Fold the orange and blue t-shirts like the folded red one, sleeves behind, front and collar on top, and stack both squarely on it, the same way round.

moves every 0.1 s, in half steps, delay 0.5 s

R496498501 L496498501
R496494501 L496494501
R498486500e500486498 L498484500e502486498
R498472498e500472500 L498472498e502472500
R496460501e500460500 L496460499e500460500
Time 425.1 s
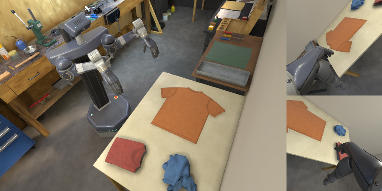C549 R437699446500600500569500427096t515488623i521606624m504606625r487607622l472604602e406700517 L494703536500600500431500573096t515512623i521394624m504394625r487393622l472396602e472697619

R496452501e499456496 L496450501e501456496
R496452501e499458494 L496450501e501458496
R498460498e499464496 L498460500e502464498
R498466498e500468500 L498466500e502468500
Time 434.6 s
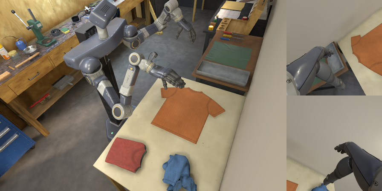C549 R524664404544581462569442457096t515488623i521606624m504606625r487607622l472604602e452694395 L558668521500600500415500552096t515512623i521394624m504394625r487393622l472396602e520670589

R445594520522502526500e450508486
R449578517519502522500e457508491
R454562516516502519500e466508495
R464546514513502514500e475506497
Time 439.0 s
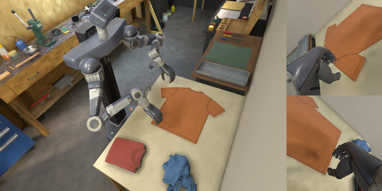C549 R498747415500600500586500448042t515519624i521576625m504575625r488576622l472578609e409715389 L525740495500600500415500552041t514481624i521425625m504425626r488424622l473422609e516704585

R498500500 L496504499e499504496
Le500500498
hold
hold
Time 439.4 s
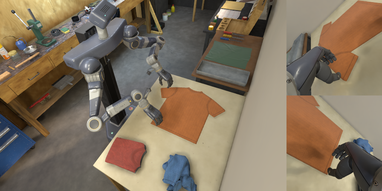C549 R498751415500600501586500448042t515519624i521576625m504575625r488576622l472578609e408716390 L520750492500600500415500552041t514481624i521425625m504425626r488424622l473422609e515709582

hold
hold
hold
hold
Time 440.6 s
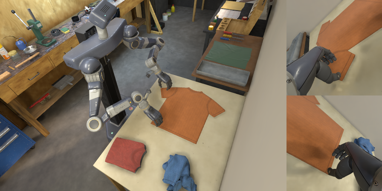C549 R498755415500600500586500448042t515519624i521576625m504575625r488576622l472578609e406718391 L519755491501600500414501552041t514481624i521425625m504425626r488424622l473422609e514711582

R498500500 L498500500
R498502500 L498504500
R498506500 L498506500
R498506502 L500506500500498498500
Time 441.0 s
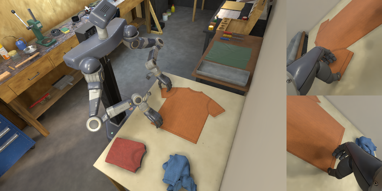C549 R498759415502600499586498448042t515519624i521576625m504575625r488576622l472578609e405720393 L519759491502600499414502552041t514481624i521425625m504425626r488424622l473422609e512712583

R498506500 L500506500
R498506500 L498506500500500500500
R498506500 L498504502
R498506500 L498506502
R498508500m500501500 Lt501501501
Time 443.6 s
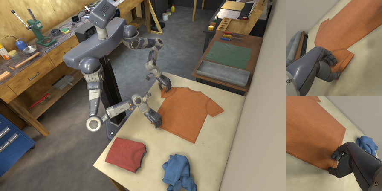C549 R498761415502600499586498448027t515523625i521564625m504565625r488565622l472569609e404721393 L519761491502600499414502551025t515476625i521435625m504437626r488435622l472431609e512713583

Rt501507500i500493500m500494500r500494500l500494500 Li500506500m500505500r500505500l500506500
Rt500507500i500493499m500494500r500494500l501494500 Lt500495500i500506500m500506500r500505500l500506500
R498506500t500507499i500493498m500495500r500494500l501494500 Lt500493499i500506499m500506499r500505500l500506500
Rt500508499m500494499r500494500l500494500 Lt500493499i500506498r500506500l500506500
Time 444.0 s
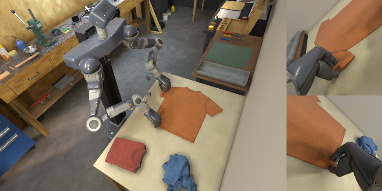C549 R498761415502600499586498448017t514527625i521558626m504560625r488559622l472562609e404721393 L519761491502600499414502551012t515470625i521442626m504444626r488441622l472438609e512713583

Rt500503499m500494500 Lt501495499i500503499m500502499l501505500
Rt501515495i499493497m500497498 Lt502479493i499511496m501506497
Rt503530488i498485494m501493496 Lt504465483i498519491m501511494
Rt506543478i497478489m501490493 Lt506458477i497524488m501513493
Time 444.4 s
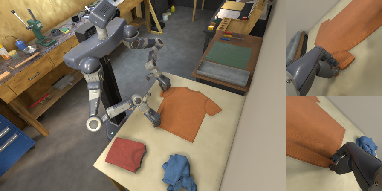C549 R498761415502600499586498448004t515533625i521551626m504553626r488552622l472554610e404721393 L519761491502600499414503551001t515465625i521448626m504450626r488447622l472445610e512713583

Rt506543477i497477488 Lr500501500
Ri497477488
hold
R498508498 L498506500
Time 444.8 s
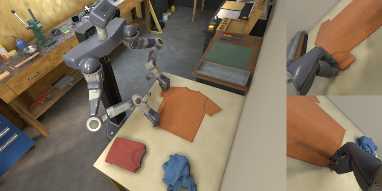C549 R498761415502600499586498448001t515534625i521550625m504550626r488547622l472550610e404721393 L519761491502600499414503551000t515464625i522449626m504451626r488452622l473451610e512713583

hold
L498504500
hold
hold
hold
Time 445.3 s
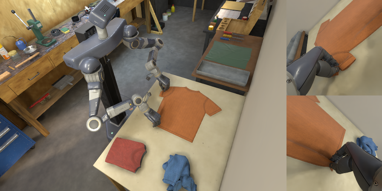C549 R498761415502600499586498448000t515535625i521550626m504551625r488547622l472549610e404721393 L519761491502600499414503551000t515463625i521449626m505451626r488453622l473451610e512713583

R498506498
L498506500
hold
R498508498 L498504500
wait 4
R498504498500500502500 L502498500500500502500
R500502498501500504500 L504488499503500503500
R502498498503500503500 L505482497503500503500
R502494498503500503500 L505478495503502503500
R502492498503502505500 L507474494503502505500
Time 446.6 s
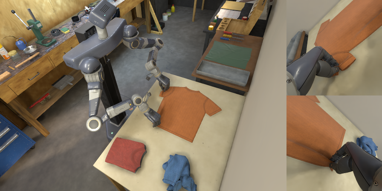C549 R498761415502600499586497448000t515535625i521550626m504551625r488547622l472549610e404721393 L519761491502600499414503551000t515463625i521449626m505451626r488453622l473451610e512713583

R502490500503502505500 L509474494503500505500
R502490498503500505500 L513474493503500505500
R502490498503500505500 L514474491503500505500
R505488497503500505500 L518474488503500505500
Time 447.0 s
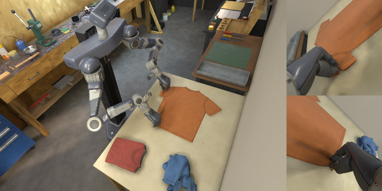C549 R498761415500600500586500449000t515535625i521550626m504551625r488547622l472549610e405720393 L520759491500600500414500551000t515463625i521449626m505451626r488453622l473451610e513713582

R505488497503500505500 L522474487503500505500
R507490494503500505500 L526472486503500505500e524478478
R507490494503500505500 L527474484503500505500e525476476
R507488494504500507500 L531476481503500505500e525478474
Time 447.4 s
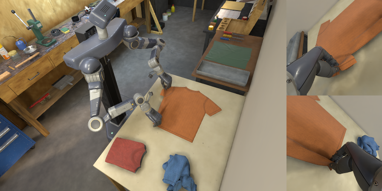C549 R499759414496600502585505448000t515535625i521550626m504551625r488547622l472549610e408719392 L522753489496600503415495552000t515463625i521449626m505451626r488453622l473451610e516711579

R509490494504500507500 L533480481504500507500
R509490494505500505500 L536482478504500507500
R509490494505500505500 L538482477503500505500
R511492494504500507500 L538486475503500505500
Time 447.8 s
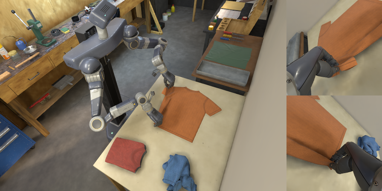C549 R500757413492600505585510448000t515535625i521550626m504551625r488547622l472549610e412717391 L527747486492600505415490552000t515463625i521449626m505451626r488453622l473451610e521708574

R511494494504500507500 L538490475503500505500
R511496494504500507500 L538496477504500507500
R511498494504500507500 L538502477504500507500e514484470
R511498494503500505500 L538504477503500505500
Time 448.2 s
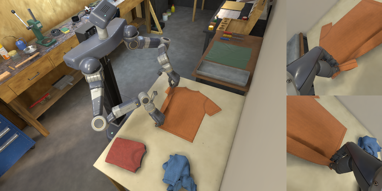C549 R502755412487599508584516448000t515535625i521550626m504551625r488547622l472549610e416714389 L535743482486599508416484551000t515463625i521449626m505451626r488453622l473451610e526703568

R509498494505500505500 L538506477503500505500
R507500494505500505500 L534508478503500505500
R509500494503500505500 L533510481503500505500
R509502494504500507500 L531516481503500505500
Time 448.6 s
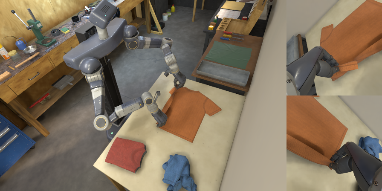C549 R505753410481597511583522449000t515535625i521550626m504551625r488547622l472549610e420712389 L544741476481598511417478551000t515463625i521449626m505451626r488453622l473451610e530700562

R507504494504500507500 L529520483503500505500
R505504497503500505500 L526522486503500505500
R505504497503500505500 L522522487503500505500
R503506497503500505500 L518520488503500505500
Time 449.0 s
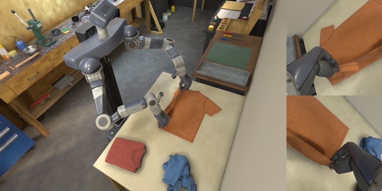C549 R507753409476596515582528450000t515535625i521550626m504551625r488547622l472549610e424710389 L552742471476596514418472550000t515463625i521449626m505451626r488453622l473451610e532698555

R503506497503500505500 L514522491503500505500
R503506497503500505500 L511522494503500503500
R502506500503500503500 L509522494503500503500e502496479
R502504500503500503500 L509520496503498503500
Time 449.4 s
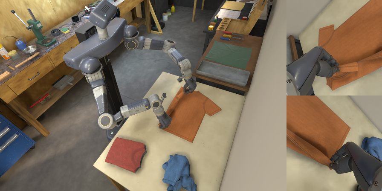C549 R509754408471594517580533451000t515535625i521550626m504551625r488547622l472549610e427709389 L559746467471594517420467549000t515463625i521449626m505451626r488453622l473451610e533698548

R502504500503500503500 L507518496503500503500
R500506498503500503500 L505518497
R500504498501500504500 L503516497500500502500
R500502500500500502500
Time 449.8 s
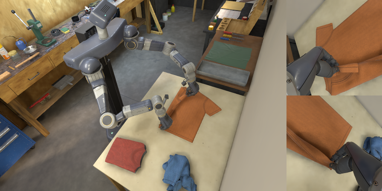C549 R510756407467592520579538452000t515535625i521550626m504551625r488547622l472549610e430708390 L562751465467592520421462548000t515462625i521449626m505451626r488453622l473451610e533699543

L500502500
hold
hold
hold
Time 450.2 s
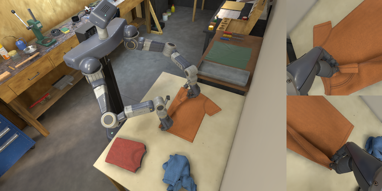C549 R511757407465591522578542453000t515535625i521550626m504551625r488547622l472549610e432708390 L564756464465591522422459548000t515462625i521449626m505451626r488453622l473451610e533699539

hold
hold
hold
Rt506542478
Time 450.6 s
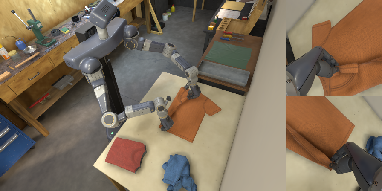C549 R511757406464591522577542453000t515535625i521550626m504551625r488547622l472549610e432708390 L565757463464591522423458547000t515462625i521449626m505451626r488453622l473451610e533699538

R498498500497500497500t505536482i498482491m501493495r500504500l500503500e499494496 L498498500500500498500t504466482i498519491m500509494r499496500l499497500
R500498500496500493500t502514494i499500498m500506499r499514501l498512501 L500498500497500495500t502487493i500499499m499493499r499485502l496487501
R502496500494500491500t500489499i500519500m500515500r499523501l499524501 L502498500494500491500t500512499i500483501m500480500r499477501l498476501
R502498500494500489500t500481501i500523500m501518501r500523500l500523500 L502498500493500487500t500520500i500479500m501476501r500477500l500477500
R502498500493500487500t500476501i500523499m501517501l502513499 L502498500493500487500t500527502i499477498m501482499r501485499l502487499
R503498497491500486500t500488500i500511499m500512500r501508499l502507498 L504498499493500487500t500514501i500488499m500490499r501492499l502492499
R503498497491500486500i500503500m500506500l501504499 L503496497491500486500t500504500l501496499
R504498499491500486500t500501500 L503496497490498484500t500499500i500501500
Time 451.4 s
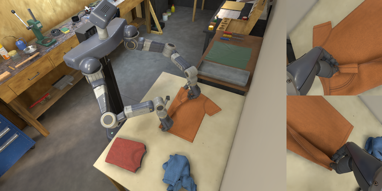C549 R511757406467592520579539452002t515538624i521554626m504555624r487555622l471557610e431708390 L565757463467592520421461548000t515460623i521446626m503447625r487445623l470444610e533699539

R504496499491500486500 L504498499491498486500i500501500
R503498497490500484500i500499500 L502498500491500486500
R503498497491500486500 L504498499493500485500e497504515
R504498499491500486500 L503498497493500485500
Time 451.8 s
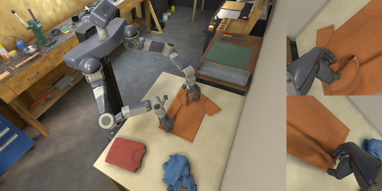C549 R513757405476596514582528450043t515517624i521576625m504574625r487575622l472576609e428710389 L567757462476596515418472550044t515483624i521424625m504426625r487425622l472424610e532701543

R502498500493500487500 L503498497491500488500
R502498500494500489500e487504499 L502498498492500490500
R502498500494498489500 L500498500494500491500
R502498500494500491500 L500498500496500491500
